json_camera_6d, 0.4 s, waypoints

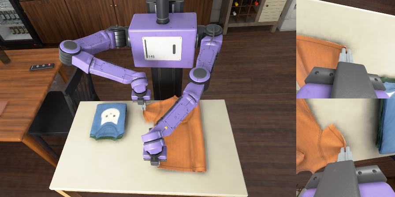R -25 49 1091, 10 64 76, -99 0 13, 4. L 38 288 883, 9 64 76, -99 -1 13, 3. Base. Camera 894, -9 -64 -76
{"right": {"position": [-0.025, 0.049, 1.091], "rotation": [-0.084, 0.767, -0.636, -0.992, -0.004, 0.127], "gripper": 0.004}, "left": {"position": [0.038, 0.288, 0.883], "rotation": [-0.086, 0.766, -0.637, -0.992, -0.006, 0.126], "gripper": 0.003}, "base": [0.000, 0.000, 0.000]}

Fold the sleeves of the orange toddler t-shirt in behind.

{"right": {"position": [-0.025, 0.047, 1.089], "rotation": [-0.085, 0.768, -0.635, -0.992, -0.004, 0.127], "gripper": 0.006}, "left": {"position": [0.039, 0.287, 0.881], "rotation": [-0.086, 0.767, -0.636, -0.992, -0.007, 0.126], "gripper": 0.004}, "base": [0.000, 0.000, 0.000]}
